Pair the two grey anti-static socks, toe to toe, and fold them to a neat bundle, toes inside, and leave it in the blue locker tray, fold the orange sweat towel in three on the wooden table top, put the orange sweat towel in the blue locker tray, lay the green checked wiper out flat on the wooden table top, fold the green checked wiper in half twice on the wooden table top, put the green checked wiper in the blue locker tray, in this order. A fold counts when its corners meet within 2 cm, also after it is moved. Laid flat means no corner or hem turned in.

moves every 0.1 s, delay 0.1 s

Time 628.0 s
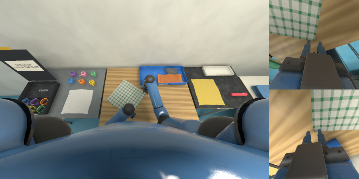C563 R528700344498600501414498551026e549649266 L490701289498600502582503443027e432650233 E500563

hold
hold
hold
R499508501 L499509501500499500500
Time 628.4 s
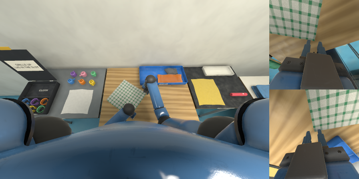C563 R528700344498600501417497556026e549649266 L490701289498600502582503443027e433650233 E500563

R497516502 L498517502
R497519502 L498519502
R498519502 L498518501
R499517501 L498516501
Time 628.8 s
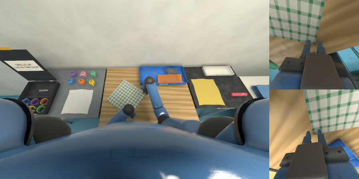C563 R527708345498600501417498556026e549649267 L489709289498600502583503444027e432649233 E500563

R499514500 L499513500
R500508500 L500507500
hold
R500503499500500500474 L500504500499500500473
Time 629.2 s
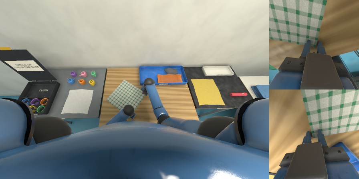C563 R526712346498600502417497556026e549649268 L489712290498600503583503444027e433650233 E500563

hold
hold
hold
L500504499
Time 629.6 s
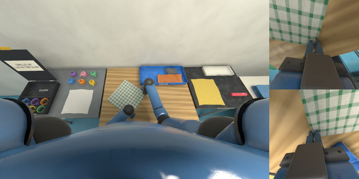C563 R526712346497600502417497556002e549649268 L489712290498600502583503444002e433650234 E500563

hold
hold
hold
R497491503498500499500 L495492502
R492478506 L490479505499500499500
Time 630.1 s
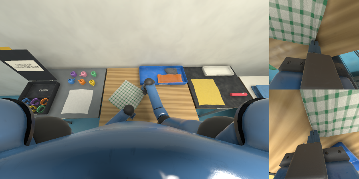C563 R526710346498600501417498556002e548649268 L488710290498600502583503444002e433649233 E500563

R486465511499500499500 L486467510499500499500
R482459513499500498500 L482461513499500499500
R477461517498500496500 L476462516501500497500
R472467520497500496500 L472467520502500496500
